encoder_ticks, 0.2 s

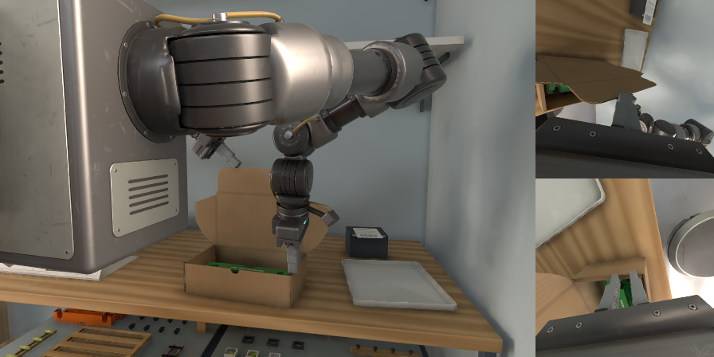R joints 103 36 -125 127 -59 -21 86, 458 -249 93, 25 3 -97, -97 2 -25, 19. L joints 100 17 -94 81 -43 27 -11, 591 -55 310, -3 -74 -67, 1 -67 75, 0. Torso joints 774. Base. Camera -276 -411 365, 95 29 -10, 29 -96 0
3220,2460,626,3497,1377,1804,3030,19,3185,2242,984,2972,1554,2360,1927,0,774,0,0,2048

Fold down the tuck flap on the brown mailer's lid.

3212,2457,625,3490,1380,1800,3025,19,3180,2254,979,3013,1567,2337,1946,0,775,0,0,2048
